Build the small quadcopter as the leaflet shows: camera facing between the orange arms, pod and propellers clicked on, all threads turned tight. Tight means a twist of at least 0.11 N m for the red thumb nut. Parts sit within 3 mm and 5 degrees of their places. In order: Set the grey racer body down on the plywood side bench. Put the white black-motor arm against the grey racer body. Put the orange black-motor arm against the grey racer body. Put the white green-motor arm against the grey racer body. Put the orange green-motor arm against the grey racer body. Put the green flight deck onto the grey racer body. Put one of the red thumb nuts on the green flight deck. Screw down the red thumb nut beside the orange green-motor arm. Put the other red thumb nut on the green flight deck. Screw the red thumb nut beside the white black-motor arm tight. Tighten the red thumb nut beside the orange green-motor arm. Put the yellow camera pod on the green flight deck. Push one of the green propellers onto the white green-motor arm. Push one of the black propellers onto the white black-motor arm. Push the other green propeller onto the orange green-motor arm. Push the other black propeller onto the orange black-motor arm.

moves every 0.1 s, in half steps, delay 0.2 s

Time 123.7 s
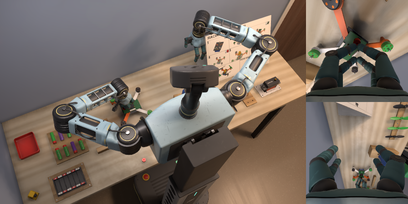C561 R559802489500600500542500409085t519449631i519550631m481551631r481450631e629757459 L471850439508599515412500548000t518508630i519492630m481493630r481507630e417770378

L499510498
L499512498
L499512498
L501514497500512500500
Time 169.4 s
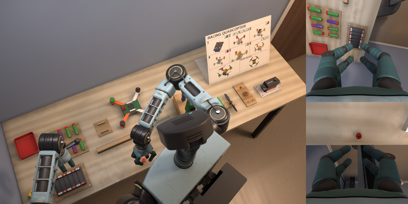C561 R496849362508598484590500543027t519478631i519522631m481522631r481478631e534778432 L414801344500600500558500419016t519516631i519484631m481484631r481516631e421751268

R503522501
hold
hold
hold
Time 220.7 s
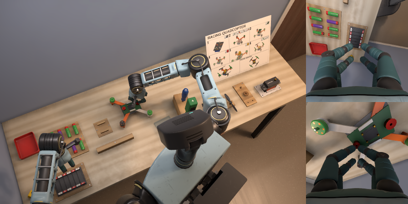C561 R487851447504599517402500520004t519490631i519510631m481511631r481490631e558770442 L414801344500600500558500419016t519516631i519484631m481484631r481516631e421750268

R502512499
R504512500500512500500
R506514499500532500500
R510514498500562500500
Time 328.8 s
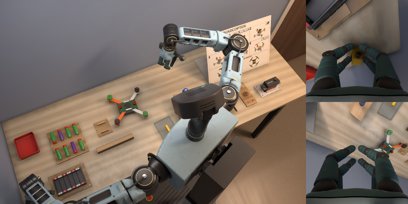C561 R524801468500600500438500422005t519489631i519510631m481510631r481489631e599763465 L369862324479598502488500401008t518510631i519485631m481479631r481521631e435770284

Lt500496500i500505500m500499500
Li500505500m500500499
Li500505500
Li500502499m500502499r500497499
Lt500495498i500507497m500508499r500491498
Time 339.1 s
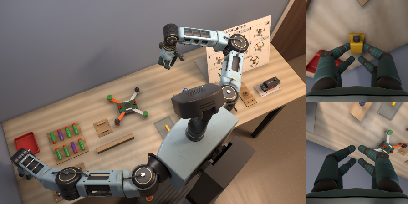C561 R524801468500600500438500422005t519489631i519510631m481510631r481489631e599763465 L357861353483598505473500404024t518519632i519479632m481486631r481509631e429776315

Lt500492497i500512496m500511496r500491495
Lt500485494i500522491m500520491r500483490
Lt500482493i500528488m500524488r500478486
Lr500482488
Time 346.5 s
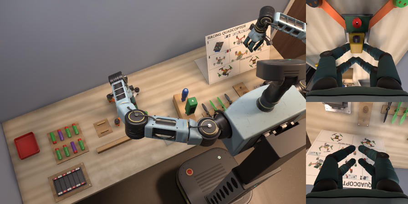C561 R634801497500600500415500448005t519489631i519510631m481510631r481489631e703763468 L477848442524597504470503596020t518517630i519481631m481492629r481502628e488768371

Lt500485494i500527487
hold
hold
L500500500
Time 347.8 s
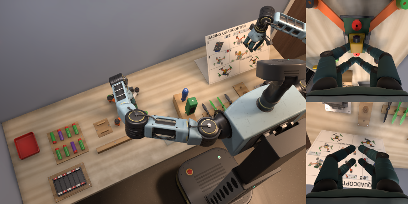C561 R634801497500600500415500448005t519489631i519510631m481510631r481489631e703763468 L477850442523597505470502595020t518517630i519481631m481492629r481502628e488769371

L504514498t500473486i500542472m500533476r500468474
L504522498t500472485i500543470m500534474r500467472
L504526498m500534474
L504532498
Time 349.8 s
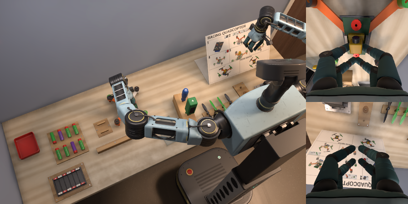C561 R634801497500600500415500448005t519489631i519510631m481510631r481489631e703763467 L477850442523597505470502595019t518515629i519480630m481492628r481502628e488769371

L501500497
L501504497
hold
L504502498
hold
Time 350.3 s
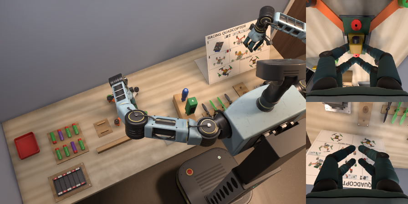C561 R634801497500600500415500448005t519489631i519510631m481510631r481489631e703763467 L477851442523597505470502595019t518515629i519480630m481492628r481502628e488770371

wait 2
Lt500479490i500535481m500527481r500474480
Lt500493498i500513496m500510496r500490495
Lt500501500i500499500m500499500r500501500
Lt500503500i500497500m500497500r500503500
Lt500504500i500495500m500495500r500505500
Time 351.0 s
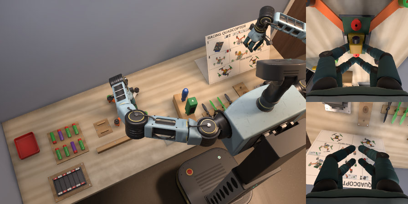C561 R634801497500600500415500448005t519489631i519510631m481510631r481489631e703763467 L477851442523597505470502595020t518516629i519480631m481492629r481502628e488770371

Lt500510501i500492500m500487501r500519501
Lm500487502r500519502
Lt500505501i500498500m500488502r500517502
Li500502500
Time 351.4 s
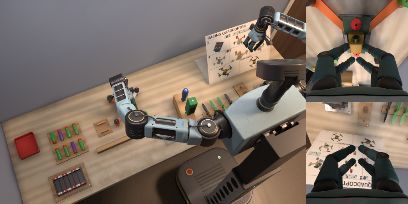C561 R634801497500600500415500448005t519489631i519510631m481510631r481489631e703763468 L477851442523597505470502595033t518523630i519474631m481484630r481512629e488770371

Lt500499501r500505501
L501498497i500502500m500498500
L501492497
L501484497r500501500
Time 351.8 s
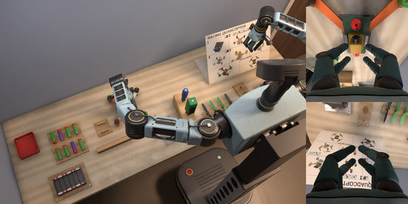C561 R634801497500600500415500448005t519489631i519510631m481510631r481489631e703763468 L477851442523597505470502595036t518526631i519474631m481475631r481525631e488770371

L500474500
L500468500
L501468497
L501470497
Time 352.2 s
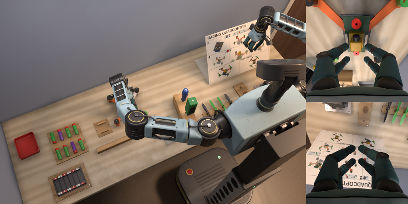C561 R634801497500600500415500448005t519489631i519510631m481510631r481489631e703763468 L477848442523597505470502595036t518526631i519474631m481474631r481526631e488769370

hold
hold
L502496499
hold
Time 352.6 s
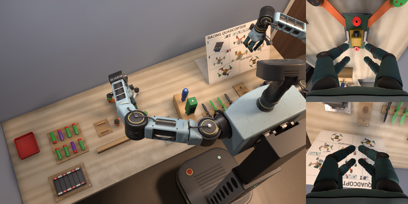C561 R634801496500600500415500448005t519489631i519510631m481510631r481489631e703763468 L477844442523597505470502595036t518526631i519474631m481474631r481526631e488768369

hold
R488504477500498500500t500492500i500509500m500509500r500492500
R471512453501492502500
R447522431503476503500
R428530422504458505500r500496500
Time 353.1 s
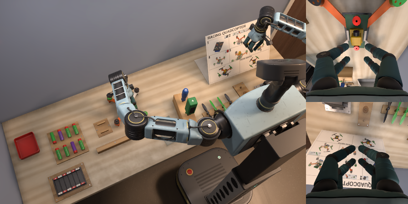C561 R633802495500600500415500447011t519486631i519514631m481513631r481487631e703764468 L477844442523597505470502595036t518526631i519474631m481474631r481526631e488768369

R414534430505438507500i500501500
R411538444506422508500
R417538459507408510500
R426540469505400513500e455512521
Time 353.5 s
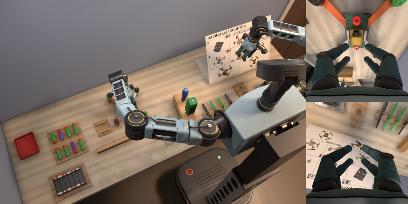C561 R621807484497600503431500428021t519481631i519519631m481519631r481481631e696765472 L477844442523597505470502595036t518526631i519474631m481474631r481526631e488768369

R435538471504396514500
R444538470503392516500
R453538461501390517500
R461540456498390516500
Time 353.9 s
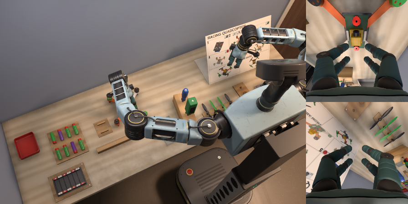C561 R608813478490599502480500402021t519481631i519519631m481519631r481481631e690768475 L477844442523597505470502595036t518526631i519474631m481474631r481526631e488768369

R473540446496392515500
R480540439493394514500
R490540430493396514500
R497542421492400512500
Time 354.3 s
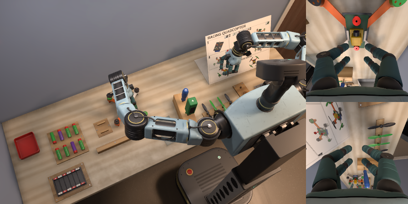C561 R602820471483598491543499410021t519481631i519519631m481519631r481481631e687772476 L477844442523597505470502595036t518526631i519474631m481474631r481526631e488768369

R505546415491404510500
R510548411488406507500
R515552407489410505500e469526504
R517558408488416503500
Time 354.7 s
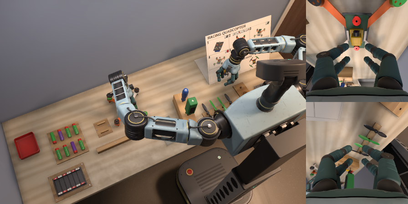C561 R601829455487596476589500454021t519481631i519519631m481519631r481481631e684778476 L477844442523597505470502595036t518526631i519474631m481474631r481526631e488768369

R517572417490428502500
R516584430492442501500
R512584456494464502500
R508574477498482501500
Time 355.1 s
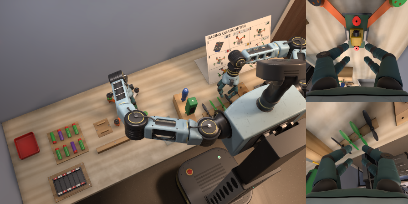C561 R603838442498595467600499493021t519481631i519519631m481519631r481481631e678783477 L477844442523597505470502595036t518526631i519474631m481474631r481526631e488767369

R506548493
R504524498
hold
hold
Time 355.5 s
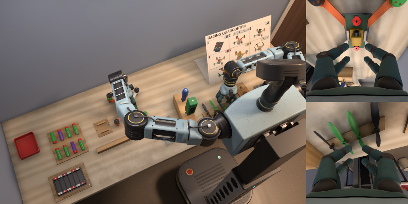C561 R604850438502594466600499505021t519481631i519519631m481519631r481481631e677788476 L477844442523597505470502595036t518526631i519474631m481474631r481526631e488767369

hold
R507510497
R512522497499500503500
R512538497
R508546499
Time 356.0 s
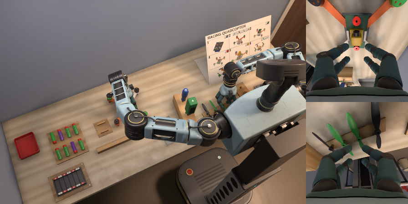C561 R605851438502594466600500504021t519481631i519519631m481519631r481481631e677788475 L477844442523597505470502595036t518526631i519474631m481474631r481526631e488768369

R506544498500500500500
R504534498
R502520499
hold
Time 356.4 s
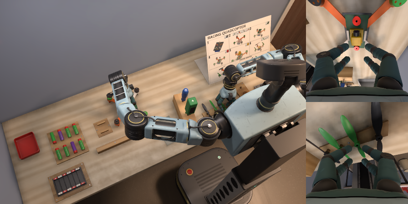C561 R606859438501594465600500505021t519481631i519519631m481519631r481481631e678791474 L477844442523597505470502595036t518526631i519474631m481474631r481526631e488768370

hold
hold
Rt500504500i500495500m500495500r500505500
hold
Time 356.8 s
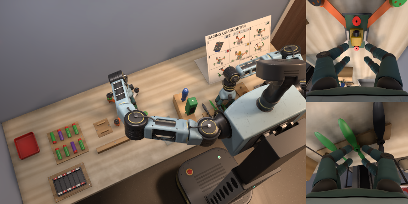C561 R606860438501594466600500505021t519481631i519519631m481519631r481481631e678792474 L477844442523597505470502595036t518526631i519474631m481474631r481526631e488768370

Rt500504500i500495500m500495500r500505500
Rt500504500i500495500m500495500r500505500
Rt500504500i500495500m500495500r500505500
Rt500504500i500495500m500495500r500505500
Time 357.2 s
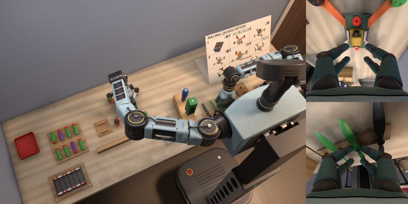C561 R606860438501594466600500505013t519485631i519514631m481515631r481485631e678792474 L477844442523597505470502595036t518526631i519474631m481474631r481526631e488768370

Rt500499500i500500499m500495500r500505500
Ri500500499m500495500r500505500
Rm500495500r500505500
Rt500502499i500497499m500499499r500501499
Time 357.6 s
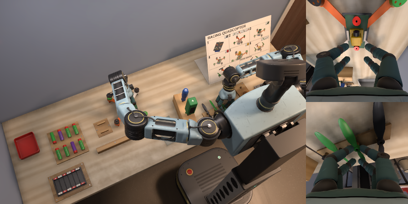C561 R606860438501594466600500505011t519486631i519513632m481509631r481491631e678792474 L477844442523597505470502595036t518526631i519474631m481474631r481526631e488768370

Rt500506498i500491497m500494497r500506497
Rt500510496i500485494m500488493r500512493
Rt500511496i500483493m500485493r500515492
hold
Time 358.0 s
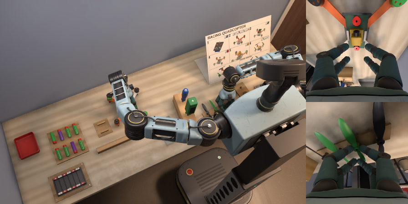C561 R606860438501594466600500505009t519487631i519512631m481507630r481494631e678792474 L477844442523597505470502595036t518526631i519474631m481474631r481526631e488768370

Rm500487493
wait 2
R502482499
R502462499
R502436499
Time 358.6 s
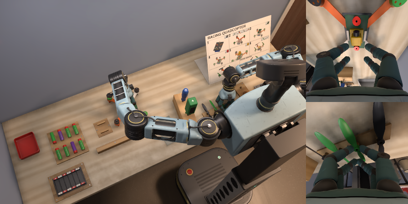C561 R606860438501594466600500505007t519488630i519512631m481505630r481494630e678792474 L477844442523597505470502595036t518526631i519474631m481474631r481526631e488768370

R502418499
R502404499500502500500
R501394502500506500500
R493386509498518501500e503450512
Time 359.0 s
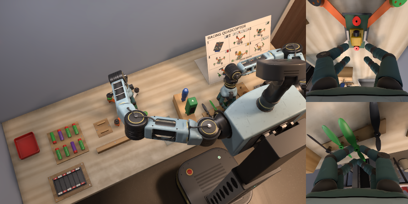C561 R606849438501594466600501504007t519488630i519512631m481505630r481494630e679787476 L477844442523597505470502595036t518526631i519474631m481474631r481526631e488768370

R484382520498534501500
R474384531498548501500
R464392539496558502500
R456402549496562502500
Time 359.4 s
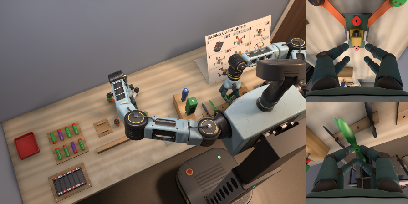C561 R603828441495594466599501488007t519488630i519512631m481505630r481494630e680779477 L477844442523597505470502595036t518526631i519474631m481474631r481526631e488767370

R448410557497564503500
R441418564499562503500
R434426569499560503500
R428432576499554503500
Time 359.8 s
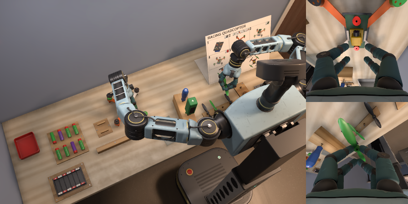C561 R596814449484593469591502458007t519488630i519512631m481505630r481494630e679773479 L477844442523597505470502595036t518526631i519474631m481474631r481526631e488767370

R423438580499548503500
R419444585501538502500
R421452584502528504500
R429462574503518503500
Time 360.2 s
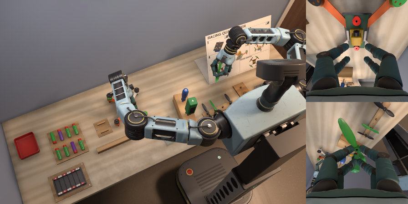C561 R583803462474593474574502433007t519488630i519512631m481505630r481494630e671768481 L477844442523597505470502595036t518526631i519474631m481474631r481526631e488767369

R446474558
R467484536503504501500
hold
hold
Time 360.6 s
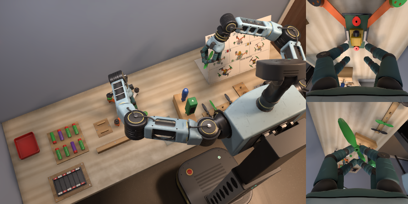C561 R571797474471593477567502425007t519488630i519512631m481505630r481494630e661765481 L477844442523597505470502595036t518526631i519474631m481474631r481526631e488767369

hold
hold
hold
hold
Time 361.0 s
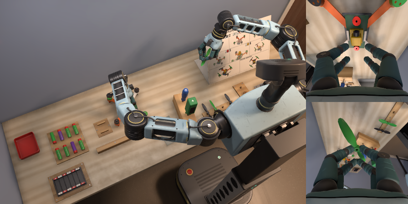C561 R570796475471593478566503425007t519488630i519512631m481505630r481494630e660765481 L477844442523597505470502595036t518526631i519474631m481474631r481526631e488767369

R504500500
hold
hold
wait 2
B500502500
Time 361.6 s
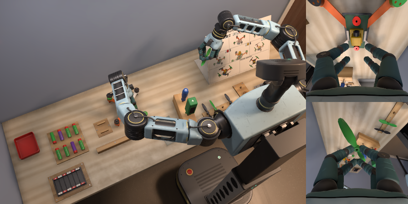C561 R570796476471593478566503425007t519488630i519512631m481505630r481494630e660765481 L477844442523597505470502595036t518526631i519474631m481474631r481526631e488767369

B499508500
B497517500
B496527500
B495535500
B494543500
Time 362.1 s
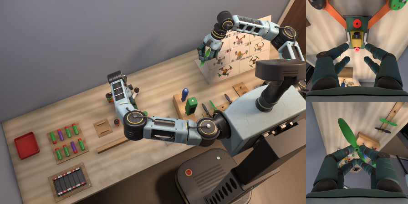C561 R568796474471593478566503425007t519488630i519512631m481505630r481494630e655765477 L474844440523597505470502595036t518526631i519474631m481474631r481526631e483767366

Ri500483492 B493550500
B492556499
B491560499
B491562500
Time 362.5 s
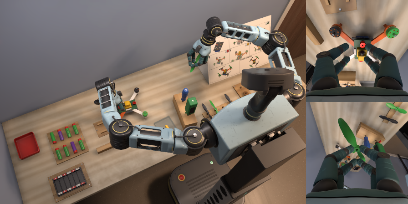C561 R551796463471593478566503425007t519488630i519512631m481505630r481494630e639765466 L457844429523597505470502595036t518526631i519474631m481474631r481526631e466767355

B491564500
B491565500
B491564500
B491561500
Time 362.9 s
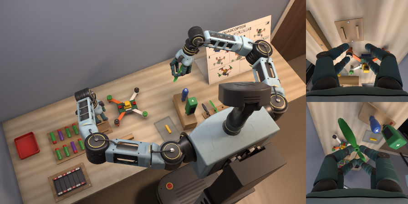C561 R529796448471593478566503425007t519488630i519512631m481505630r481494630e616765451 L435844414523597505470502595036t518526631i519474631m481474631r481526631e443767340

B491557500
B492553500
B494547500
B495539500
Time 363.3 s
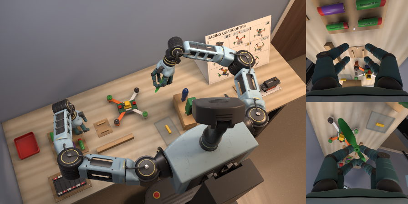C561 R508796434471593478566503425007t519488630i519512631m481505630r481494630e596765438 L414844400523597505470502595036t518526631i519474631m481474631r481526631e423767326

B496530500
B496522500
L506496499500500500500 B498513499
hold
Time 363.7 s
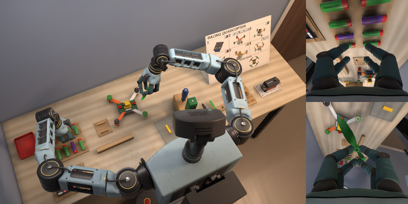C561 R494796425471593478566503425007t519488630i519512631m481505630r481494630e585765430 L400844391523597505470502595036t518526631i519474631m481474631r481526631e412767319

hold
hold
hold
hold
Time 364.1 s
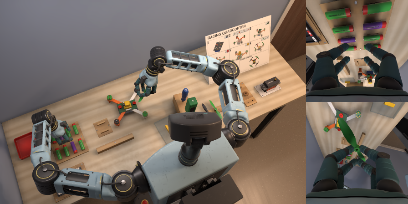C561 R494796425471593478566503425007t519488630i519512631m481505630r481494630e584765430 L400844391523597505470502595036t518526631i519474631m481474631r481526631e411767319

R500524496
R503552497
R504592498
R504618498
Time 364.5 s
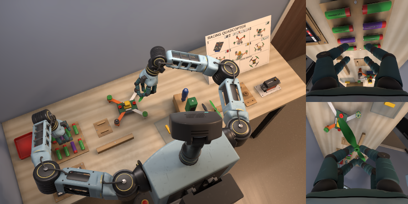C561 R493800424471593478566503425007t519488630i519512631m481505630r481494630e584766430 L399844391523597505470502595036t518526631i519474631m481474631r481526631e411768319

R503638497
R500646496500502500500
R502648495
R503640497
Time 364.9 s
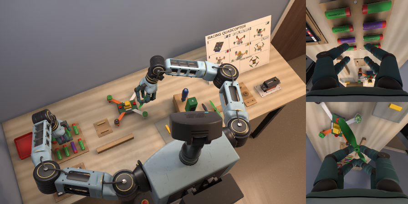C561 R494818424471593478566503425007t519488630i519512631m481505630r481494630e586776429 L400844391523597505470502595036t518526631i519474631m481474631r481526631e411768319

R504618498
R504590498
R504554498
hold
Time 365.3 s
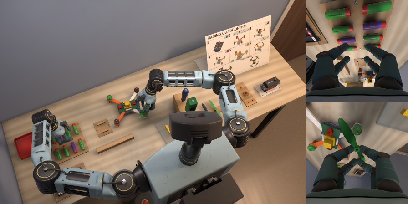C561 R493841424471593478566502425007t519488630i519512631m481505630r481494630e585784427 L400844391523597505470502595036t518526631i519474631m481474631r481526631e411767319

hold
hold
hold
hold
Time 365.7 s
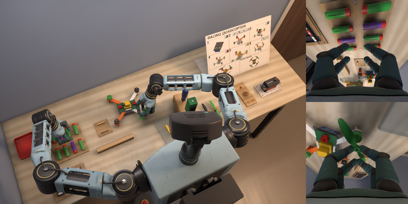C561 R494845424471593478565503424007t519488630i519512631m481505630r481494630e585786427 L400844391523597505470502595036t518526631i519474631m481474631r481526631e411768319

hold
R503498501
hold
hold
R502498499
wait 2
R504510500
R505520502
R505520502
hold
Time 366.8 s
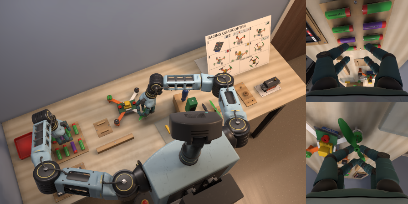C561 R494846424471593478565503424007t519488630i519512631m481505630r481494630e585786426 L400844391523597505470502595036t518526631i519474631m481474631r481526631e411768319

hold
hold
hold
R504500498501502502500
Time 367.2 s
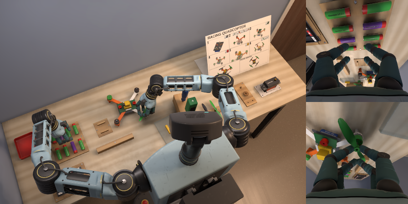C561 R494848424471593478565503424007t519488630i519512631m481505630r481494630e585787426 L400844391523597505470502595036t518526631i519474631m481474631r481526631e411768319

R504502498
R504506498
R502508499
R502510499
R501510497t500509497
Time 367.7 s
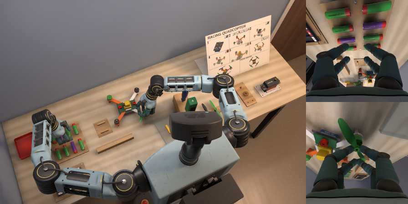C561 R494849424470593479565503424007t519488630i519512631m481505630r481494630e586787426 L400844391523597505470502595036t518526631i519474631m481474631r481526631e411768319

R502508499
R502504499
hold
hold
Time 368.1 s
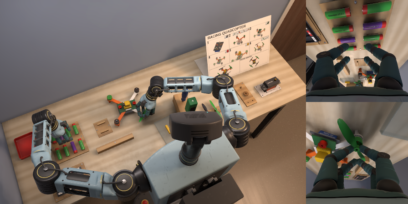C561 R494850424470593479565503424007t519488631i519511631m481505630r481494630e586788426 L400844391523597505470502595036t518526631i519474631m481474631r481526631e411767319

Rt500505498i500491496m500494497r500507497
Rt500501500i500501500m500499500r500499500
Rt500498500i500502500m500502500r500498500
Rt500496500i500504500m500504500r500496500
Rt500494500i500505500m500509500r500492500
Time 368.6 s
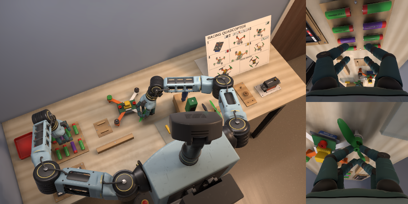C561 R494851424470593479565503424010t519487631i519513631m481506630r481493630e585788426 L400844391523597505470502595036t518526631i519474631m481474631r481526631e411768319

Ri500505500m500509501r500491501
Rt500499500i500502500
Rm500504501
R502496499499500498500
